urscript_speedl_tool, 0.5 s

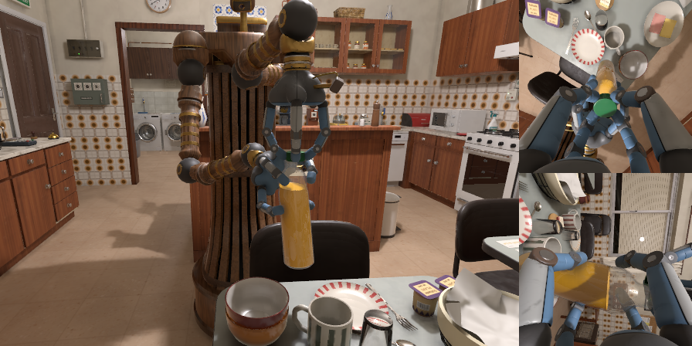R 87 213 667, 37 12 -92, -62 -70 -34, 82, tips 0 -58 178, 42 -5 176, -3 44 176, -57 -2 178. L 85 123 675, 1 100 -4, -11 -4 -99, 35, tips 0 26 178, 27 -1 178, 0 -28 179, -28 -1 178. Camera 1222, 0 25 97, 100 -1 0

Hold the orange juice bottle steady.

speedl(in_tool([0.000, -0.001, 0.001, 0.00, 0.00, 0.00]), a=5) # right
rq_move(168) # right
set_thumb([0.000, 0.000, 0.000]) # right
set_index([0.001, 0.002, 0.001]) # right
set_middle([0.000, 0.000, 0.000]) # right
set_ring([0.000, 0.000, 0.000]) # right
speedl(in_tool([-0.001, 0.000, 0.005, 0.00, 0.00, 0.00]), a=5) # left
rq_move(229) # left
set_thumb([0.000, 0.005, 0.005]) # left
set_index([0.011, 0.000, 0.009]) # left
set_middle([0.000, -0.007, 0.006]) # left
set_ring([-0.009, 0.000, 0.007]) # left
